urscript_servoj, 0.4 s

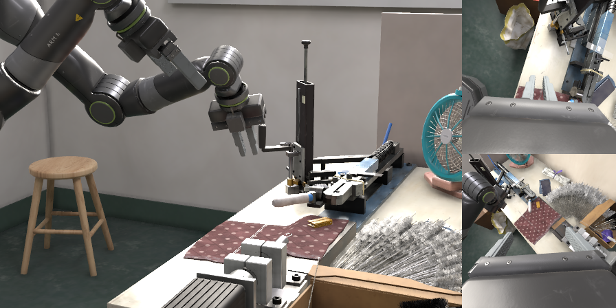R joints 55 -22 85 13 -100 161, 615 129 364, 37 57 -73, 80 -60 -6, 110. L joints 33 27 78 -1 -107 -81, 589 461 158, 6 43 -90, 96 22 17, 16. Torso joints 753. Camera 1244 -1006 549, -42 88 -24, 90 43 -1
servoj([0.9595, -0.3784, 1.4870, 0.2269, -1.7385, 2.8136]) # right
rq_move(0) # right
servoj([0.5835, 0.4641, 1.3604, -0.0132, -1.8637, -1.4151]) # left
rq_move(219) # left
set_torso([0.753])

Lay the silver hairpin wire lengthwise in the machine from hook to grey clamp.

servoj([0.9586, -0.3818, 1.4910, 0.2238, -1.7416, 2.8134]) # right
servoj([0.7617, 0.4145, 1.0351, -0.0631, -1.7429, -1.6315]) # left
